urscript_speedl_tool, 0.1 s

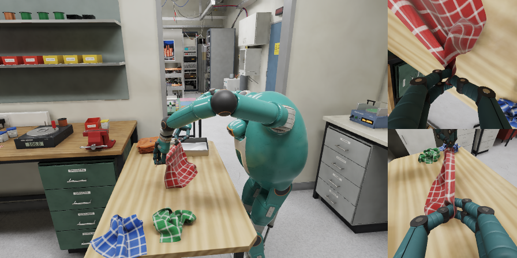R -93 504 1258, -25 64 -72, -95 0 32, 0, tips 0 -1 141, 12 6 145, -12 3 143. L -186 506 987, -31 93 22, 46 34 -82, 0, tips 0 3 141, 12 -7 145, -12 -4 144. Base. Camera 668, -1 32 95, 100 2 0

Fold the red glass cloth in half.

speedl(in_tool([-0.043, 0.078, 0.037, 0.00, 0.00, 0.00]), a=5) # right
rq_move(255) # right
set_thumb([0.000, 0.000, 0.000]) # right
set_index([0.000, 0.000, 0.000]) # right
set_middle([0.000, 0.000, 0.000]) # right
speedl(in_tool([-0.039, -0.035, 0.080, 0.00, 0.00, 0.00]), a=5) # left
rq_move(255) # left
set_thumb([0.000, 0.000, 0.000]) # left
set_index([0.000, 0.000, 0.000]) # left
set_middle([0.000, 0.000, 0.000]) # left
set_base([0.000, 0.000, 0.00])
